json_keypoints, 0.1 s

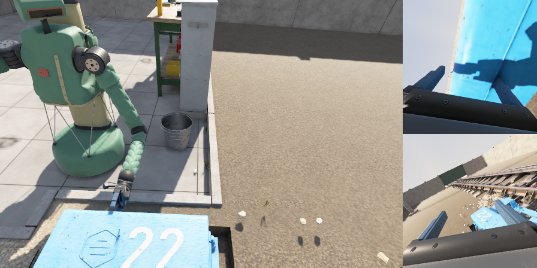R 690 -19 1158, 40 91 -8, 89 -41 -19, 110. L 804 495 433, 100 0 0, 0 -4 -100, 110. Camera 1384 833 1394, -78 4 -62, 0 100 7
{"right": {"points": [641.7, -128.7, 1166.7, 631.8, 7.4, 1170.1, 747.9, -45.7, 1145.1]}, "left": {"points": [683.8, 494.7, 432.6, 803.8, 492.5, 367.6, 803.8, 497.1, 497.5]}}

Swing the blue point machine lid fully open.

{"right": {"points": [637.3, -130.8, 1169.0, 627.4, 5.3, 1172.5, 743.5, -47.7, 1147.8]}, "left": {"points": [686.2, 505.1, 494.3, 809.0, 496.2, 435.5, 803.1, 514.8, 564.0]}}
